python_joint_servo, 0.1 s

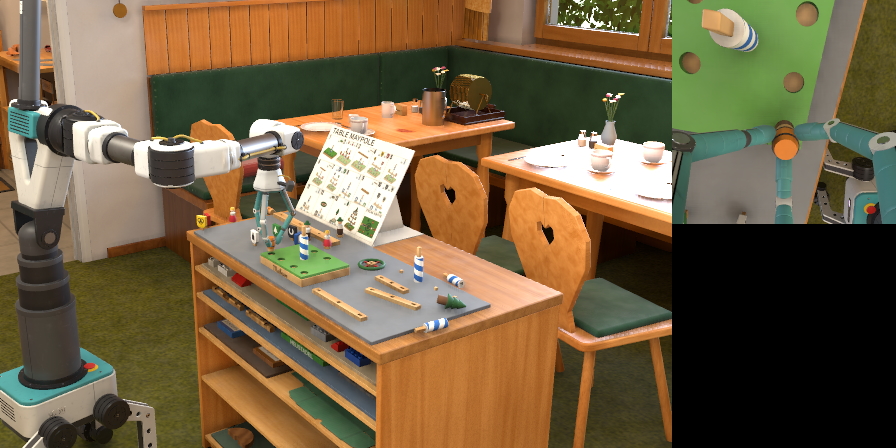R joints 95 96 -87 102 -90 89 37, 403 -525 836, 0 0 -100, -85 52 0, 20, tips 0 -15 199, 15 8 199, -15 8 199. Torso joints 246. Base. Camera -1050 -2169 1628, 68 66 -32, 69 -72 0
arm.servo_j([1.653, 1.679, -1.526, 1.780, -1.575, 1.560, 0.647])
arm.gripper.move(0.020)
arm.move_thumb(0.000, -0.015, 0.199)
arm.move_index(0.015, 0.008, 0.199)
arm.move_middle(-0.015, 0.008, 0.199)
torso.move(0.246)
base.move(0.000, 0.000, 0.000)

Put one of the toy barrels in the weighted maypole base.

arm.servo_j([1.648, 1.679, -1.531, 1.778, -1.577, 1.550, 0.646])
arm.gripper.move(0.005)
arm.move_thumb(0.000, -0.004, 0.195)
arm.move_index(-0.001, 0.000, 0.193)
arm.move_middle(0.001, 0.000, 0.193)
